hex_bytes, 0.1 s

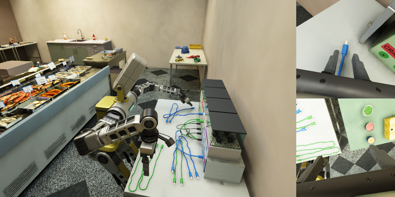R -2 549 512, 0 100 0, -24 0 -97, 110. L 419 848 1537, 63 74 23, 34 0 -94, 32. Base. Camera 911, -1 45 89, 100 2 0

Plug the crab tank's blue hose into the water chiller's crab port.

800800800800800800000813806857800800800B4A800800800
